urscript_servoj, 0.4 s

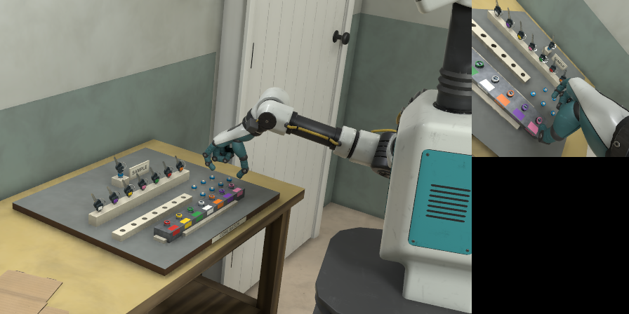R joints 11 56 97 50 -66 10, 487 -506 89, -1 0 -100, 100 -7 -1, 39, tips 15 8 119, 15 81 115, 6 43 74, -10 40 66, -21 39 59. Torso joints 342. Base. Camera 79 1024 773, 23 -90 -38, -96 -28 9
servoj([0.1837, 0.9757, 1.6956, 0.8776, -1.1529, 0.1813])
rq_move(151)
set_thumb([0.015, 0.008, 0.119])
set_index([0.015, 0.081, 0.115])
set_middle([0.006, 0.043, 0.074])
set_ring([-0.010, 0.040, 0.066])
set_little([-0.021, 0.039, 0.059])
set_torso([0.342])
set_base([0.000, 0.000, 0.0000])

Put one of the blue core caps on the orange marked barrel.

servoj([0.3044, 0.9196, 1.5969, 1.0149, -1.2102, -0.1568])
rq_move(211)
set_thumb([0.017, 0.026, 0.107])
set_index([0.017, 0.070, 0.108])
set_little([-0.022, 0.039, 0.059])
